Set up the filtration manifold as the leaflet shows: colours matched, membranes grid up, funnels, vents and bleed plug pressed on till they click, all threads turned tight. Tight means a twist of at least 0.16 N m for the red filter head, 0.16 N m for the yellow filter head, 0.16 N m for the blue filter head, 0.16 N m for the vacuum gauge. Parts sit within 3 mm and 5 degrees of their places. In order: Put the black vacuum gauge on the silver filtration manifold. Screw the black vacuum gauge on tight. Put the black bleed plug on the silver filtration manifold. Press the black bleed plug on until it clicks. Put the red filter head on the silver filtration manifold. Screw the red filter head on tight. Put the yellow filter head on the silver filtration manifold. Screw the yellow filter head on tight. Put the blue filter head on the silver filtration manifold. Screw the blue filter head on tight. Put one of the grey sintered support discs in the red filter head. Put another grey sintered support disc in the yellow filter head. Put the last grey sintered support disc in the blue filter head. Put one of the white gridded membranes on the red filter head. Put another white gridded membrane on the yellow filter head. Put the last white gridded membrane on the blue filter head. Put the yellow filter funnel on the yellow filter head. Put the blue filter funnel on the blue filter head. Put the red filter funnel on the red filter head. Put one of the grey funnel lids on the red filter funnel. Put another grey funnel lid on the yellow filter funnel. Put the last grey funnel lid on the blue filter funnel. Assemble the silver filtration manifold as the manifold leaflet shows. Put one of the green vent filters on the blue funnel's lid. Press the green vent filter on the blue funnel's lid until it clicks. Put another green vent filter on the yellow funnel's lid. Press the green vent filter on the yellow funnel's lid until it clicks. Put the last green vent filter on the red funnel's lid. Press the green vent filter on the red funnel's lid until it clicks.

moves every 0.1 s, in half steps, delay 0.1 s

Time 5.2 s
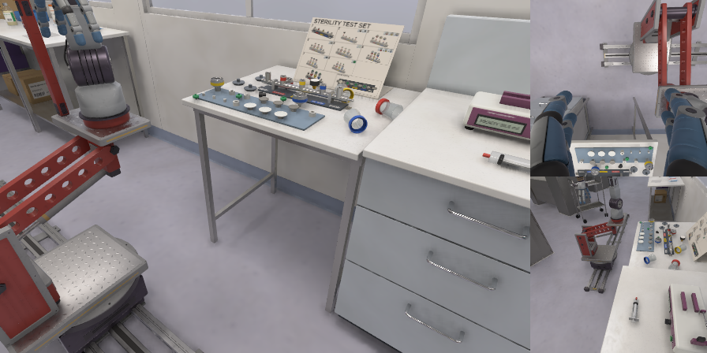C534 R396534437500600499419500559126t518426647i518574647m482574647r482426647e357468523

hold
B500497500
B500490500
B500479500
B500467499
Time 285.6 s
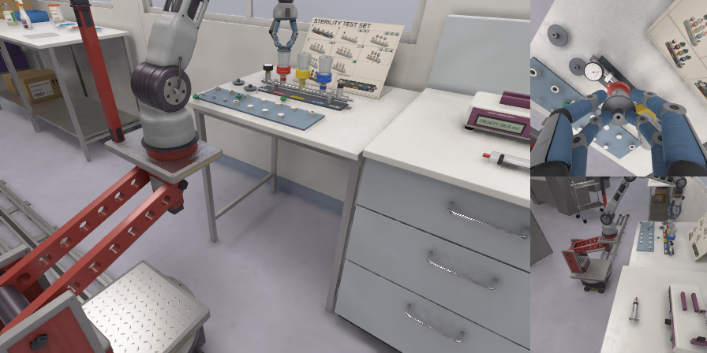C534 R521568596500600500599500516035t518475647i518525647m482519648r482481648e465486523

Rt500501500i500499500m500505499r500495499
Rt500502500i500498500r500497499
Rt500502500
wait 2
R487482504502494500500t500499500m500501500r500499500
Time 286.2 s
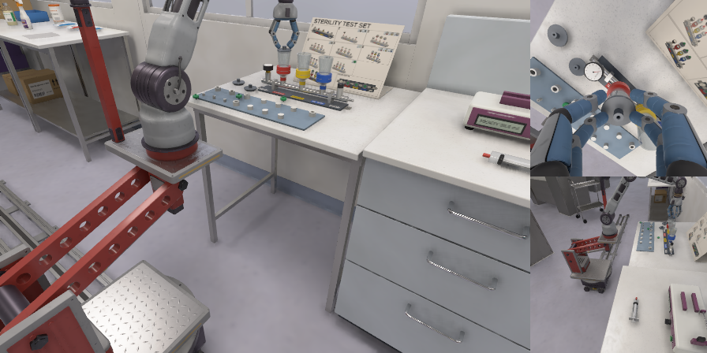C534 R521568596500600500599500516032t518476646i518524647m482524647r482476647e465486523

R473468506502486500500i500501500
R444470512500480500500
R421494519498476500500
R402524523498476500500
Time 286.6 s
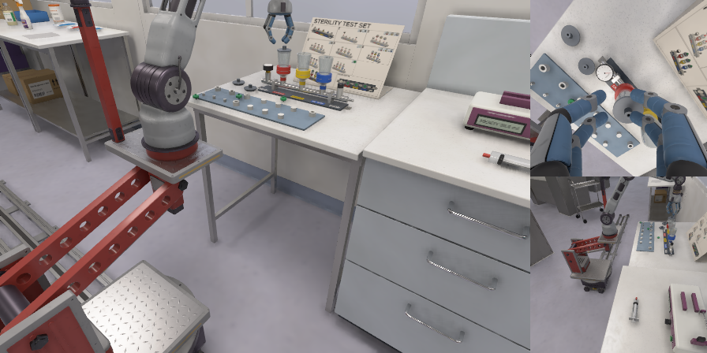C534 R511564598500600500596500528033t518475646i518525647m482524647r482475647e459483522

R402550523500478500500
R408574522500480500500
R416582521500482500500
R429588516500484500500
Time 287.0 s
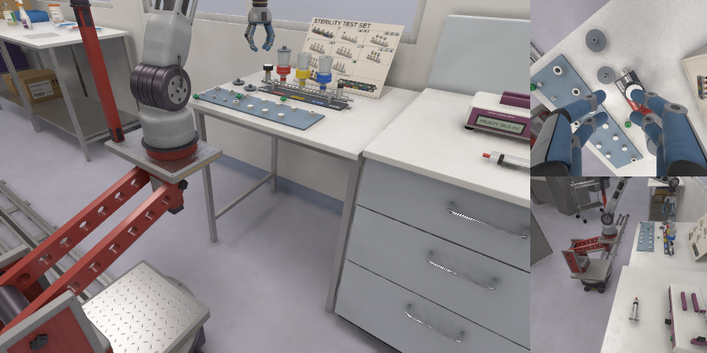C534 R493577602500600499591500541033t518475647i518525647m482525647r482475647e452482524

R442582514500484500500
R456570510500484500500
R469558508500486500500
R483534504502492500500
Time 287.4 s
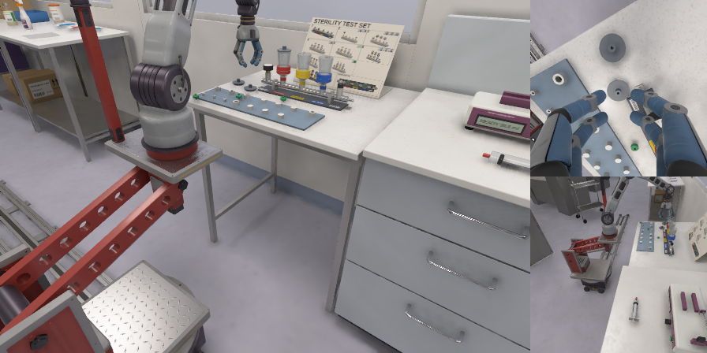C534 R483591605501600499586500551033t518475647i518525647m482525647r482475647e450484528

hold
hold
hold
R504528499500488502500t500502500i500498500m500497500r500502500
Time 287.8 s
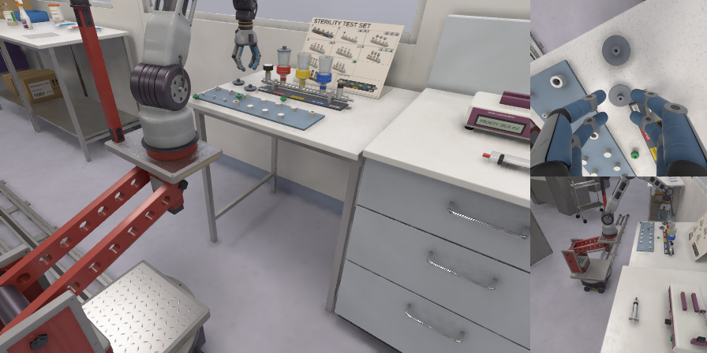C534 R482593605501600500585499552033t518475647i518525647m482525647r482475647e450484529

R506556499500478502500t500501500i500498499m500497499r500502499
R506576499500480502500t500505499i500492498m500492498r500508498
R502570498500486500500t500501500i500498500m500498500r500502500
R502558500t500502500i500497500m500497500r500503500
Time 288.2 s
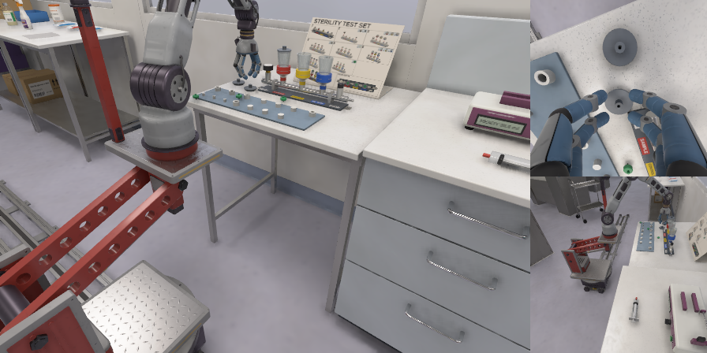C534 R483606605500600500578500562025t518479646i518520646m482519646r482480646e453488534

R500540500t500507498i500491497m500491497r500509497
R502520500t500501500i500499500m500499500r500501500
R500508500i500502501m500503501r500498501
Rr500494502
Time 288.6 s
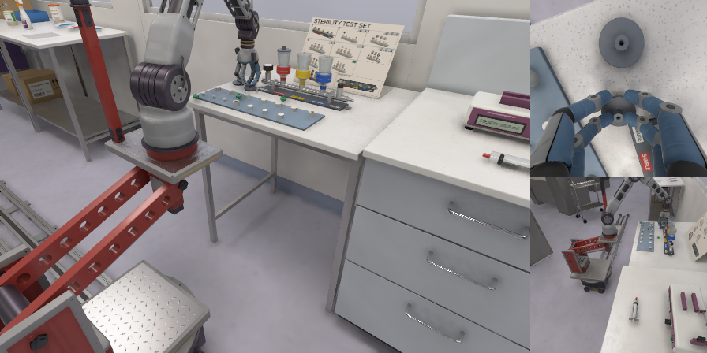C534 R483611605500600500578500563021t518481646i518518646m482517646r482483646e454490536

Rt500498501m500504501
hold
Rm500497501r500503501
hold
hold
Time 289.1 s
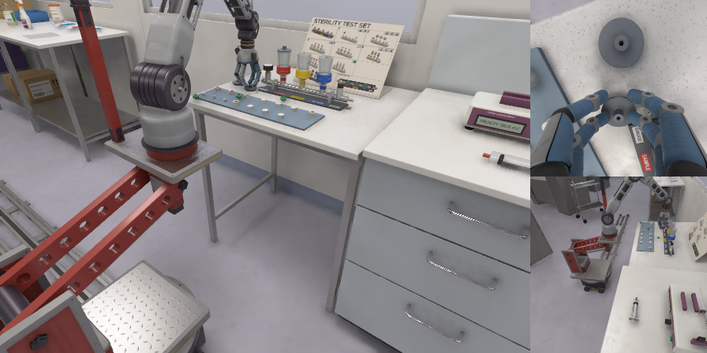C534 R483611605500600500578500563026t518479647i518521647m482519648r482481647e454490536

Rm500495500r500504500
Rm500495500r500504500
Rm500495499r500505500
Rm500494499r500505500
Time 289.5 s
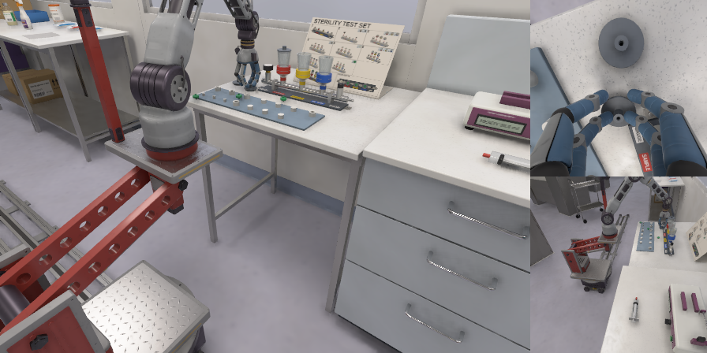C534 R483611605500600500578500563026t518479647i518521647m482514648r482485647e454490536

Rm500494498r500505499
Rr500506499
Rm500493498
hold
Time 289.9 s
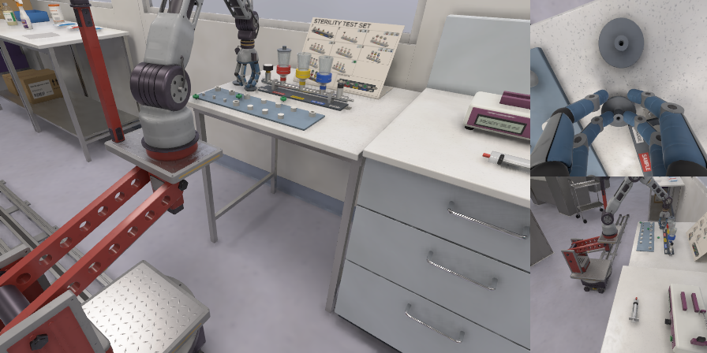C534 R483611605500600500578500563026t518479647i518521647m482513648r482486648e454490536

Rm500492497r500506498
hold
R500496498
R497474492500502500500
R495446481500506500500
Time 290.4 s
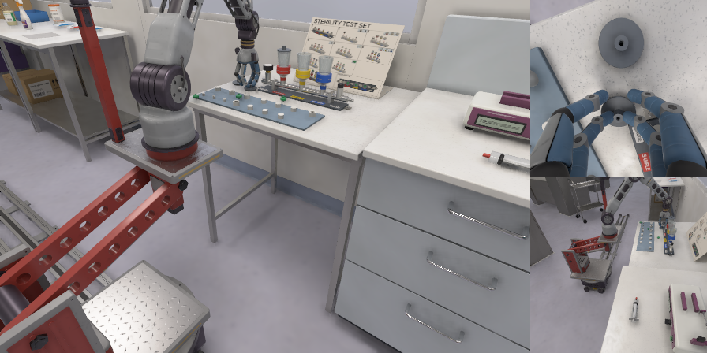C534 R483610604500600500578500563026t518479647i518521647m482513647r482486648e453489535

R500414468500512500500
R514396456500516500500
R533384448500518500500
R550384446500518502500
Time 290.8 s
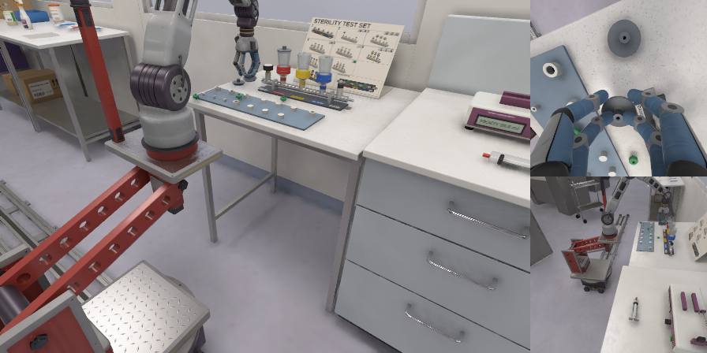C534 R485593597500600500583500556026t518479647i518521647m482512647r482485648e450481522

R568388449498520502500
R580394450498520502500
R595406455498520500500
R608420461500520500500
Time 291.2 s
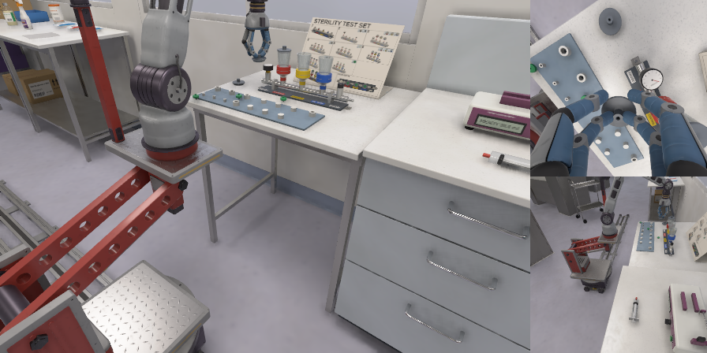C534 R501568586499600500590501543026t518479647i518521647m482512647r482485648e452476511

R622440468498522500500
R631456476498522500500
R629480488500524500500
R620504496500522500500
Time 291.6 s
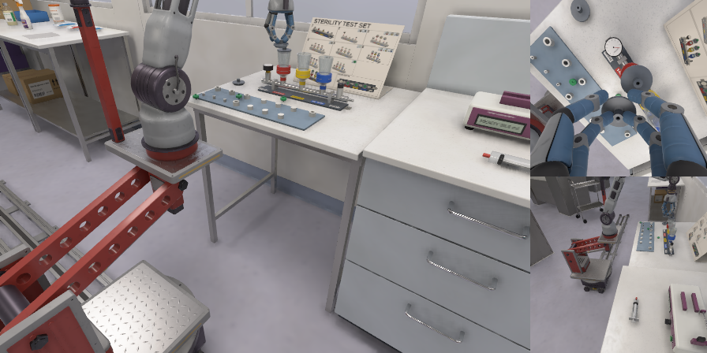C534 R523559581499600500595501530026t518479647i518521647m482512647r482485648e463481513

R593528503500520500500
R562538505500518500500
R530528504
hold
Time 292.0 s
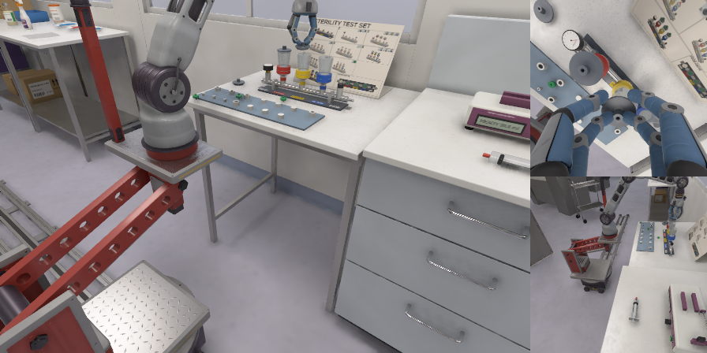C534 R540564582498600500599502517026t518479647i518521647m482512647r482485648e473487518

hold
hold
hold
R500506500499500506500
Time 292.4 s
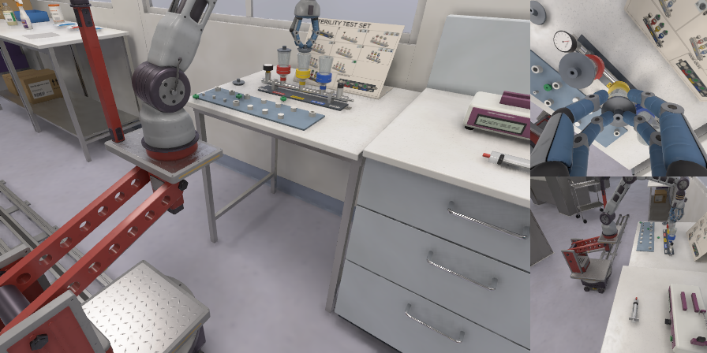C534 R540565582498600501599502516026t518479647i518521647m482512647r482485648e473487518

R500512500499500510500
R502516500
R500512500499500504500
R500512500
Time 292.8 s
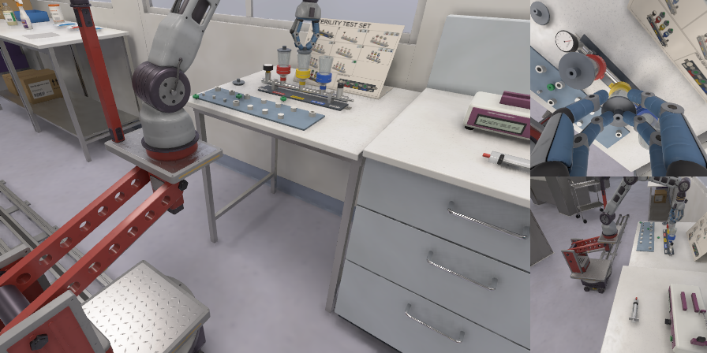C534 R540567582493600500598507516026t518479647i518521647m482512647r482485648e476489519

R500512500
hold
hold
hold
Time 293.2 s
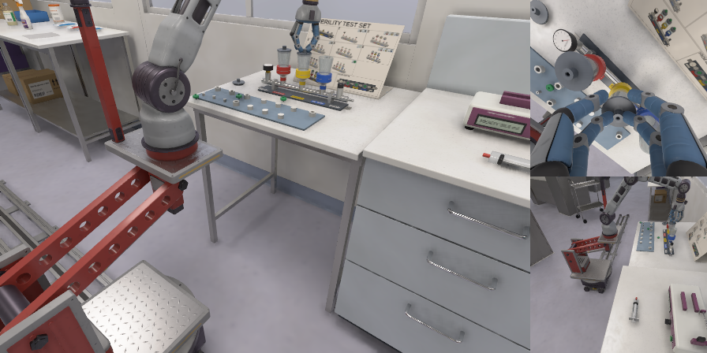C534 R540569582493600500598507516026t518479647i518521647m482512647r482485648e476489519

Rm500498499r500505498
Rm500499500r500502500
Rm500501500r500499500
Rt500499500i500501500
Rt500498500i500502500r500499500
Rm500501500r500499500
Rt500496500i500504500m500503500r500497500
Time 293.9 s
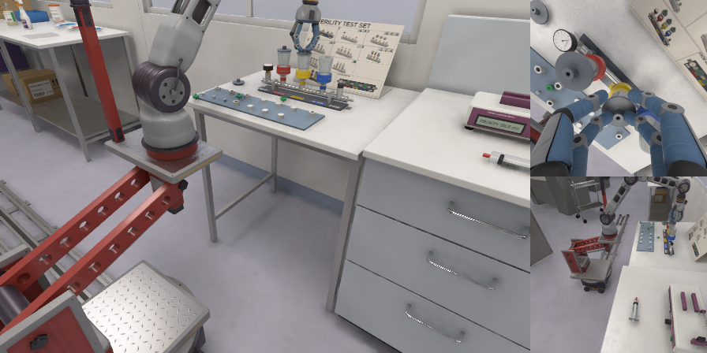C534 R540569582493600500598507516029t518477647i518522647m482514647r482484649e476489519

Rt500496500i500505500m500508499r500494499
Rt500497500i500503500m500511499r500493499
Rt500500499i500501500m500508500r500493499
Rt500502500i500498500r500496499
Rm500501500
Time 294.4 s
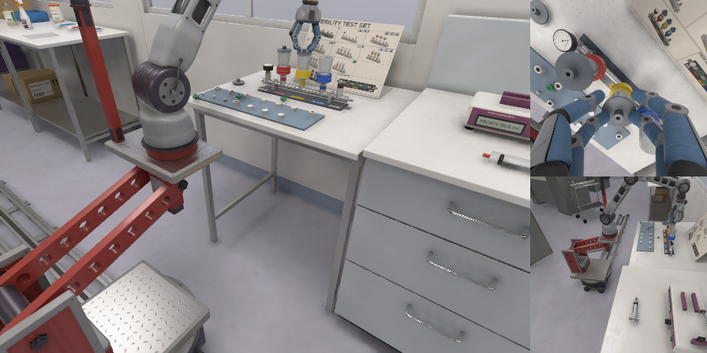C534 R540569582493600500598507516034t518475646i518525647m482523647r482476647e476489519

hold
Rt500501500
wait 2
R491476507500494498500i500501500m500501500
R475456517500488498500
R442450536500482498500
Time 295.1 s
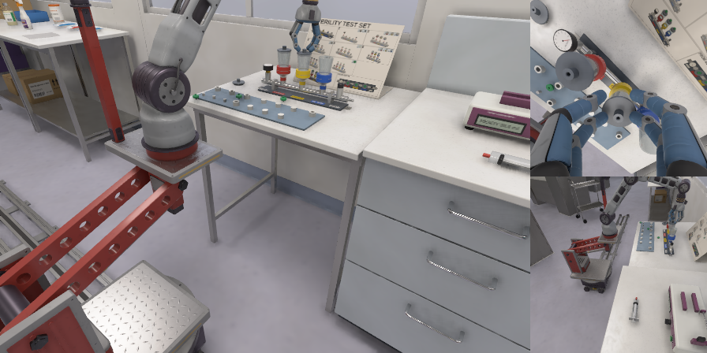C534 R539566583494600500598506519032t518476647i518524647m482524647r482476647e474488519

R414470553500478498500t500499500
R388490567501476496500
R381508572500478498500
R379528574500482498500
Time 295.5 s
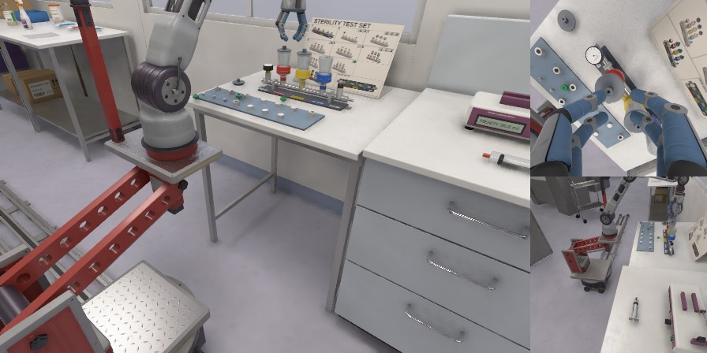C534 R521561594496600499594504533033t518475647i518525647m482524647r482476647e464485522

R383538571500482498500
R385550569500482498500
R388560567500482500500
R390568565502484500500
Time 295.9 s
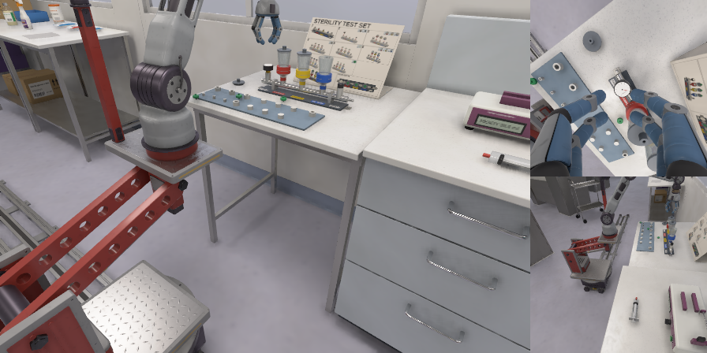C534 R498569608498600498589503545034t518475647i518525647m482524647r482476647e455486529

R396572564502484498500
R405576559502482498500
R414578553502482498500
R430568541502482498500
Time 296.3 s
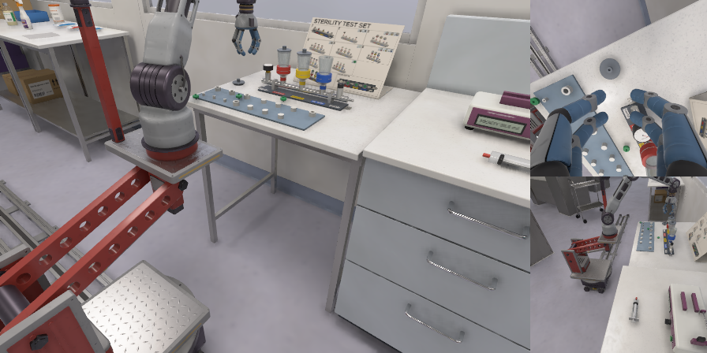C534 R477584620499600499583501555034t518475647i518525647m482524647r482476647e448490538

R447554531502482498500
R471532518
hold
hold
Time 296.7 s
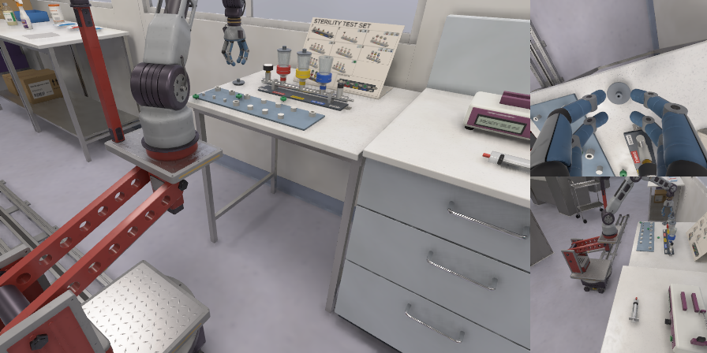C534 R468593626500600499578500563034t518475647i518525647m482524647r482476647e446493542

hold
R502526502t500504500i500496500m500497500r500503500
R502554502t500503499i500495499m500496499r500505499
R502574502t500508498i500489497m500489497r500512497
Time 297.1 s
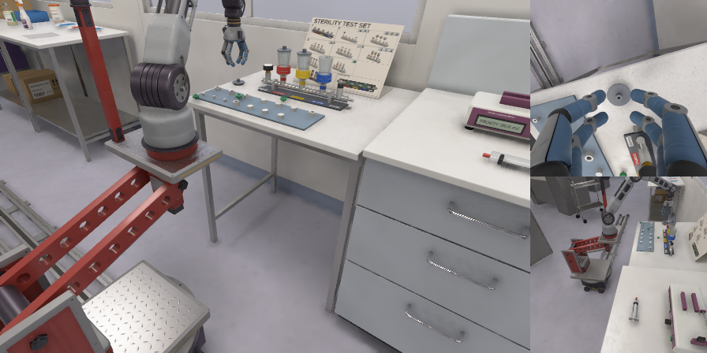C534 R469596626500600500578500563030t518477647i518523647m482523647r482477647e446494544

R502568500t500501500i500499500m500498500r500501500
R502558502t500504500i500495499m500495499r500505499
R500540500t500498501i500504501m500504501r500495501
R500520500i500503501m500503501r500497501
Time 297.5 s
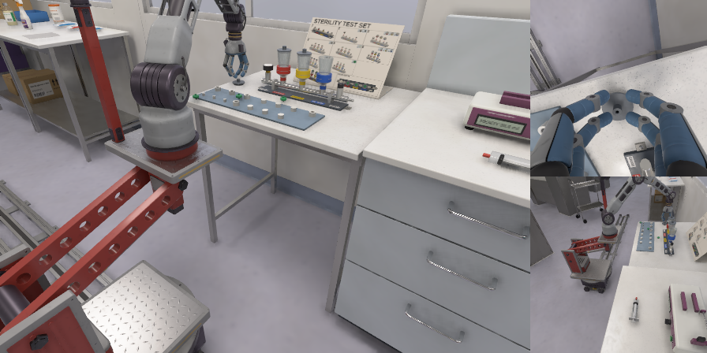C534 R469609626500600500578500563021t518481646i518518646m482518645r482483646e447498548

R500506500
R500500500
hold
hold
Rm500497501r500503501
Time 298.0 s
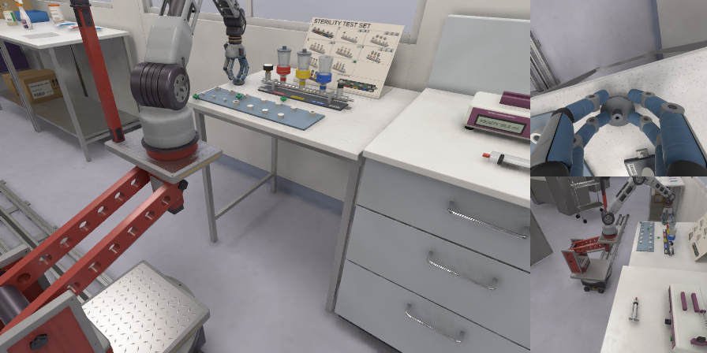C534 R469611626500600500578500563026t518479646i518521647m482521646r482479647e447499548

hold
hold
Rm500496500r500505500
Rm500496500r500505500
Rm500495500r500505499
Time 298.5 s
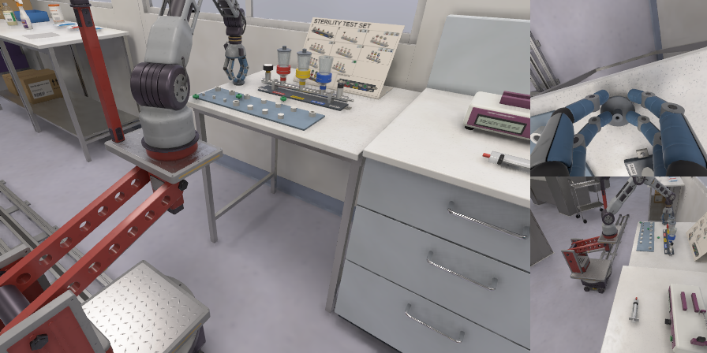C534 R469611626500600500578500563026t518479646i518521647m482517647r482483648e447499548

Rm500495500r500506499
Rm500495499r500506499
Rm500494499
Rm500494498r500507498
Rr500508497
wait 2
R503476490500504500500r500508497
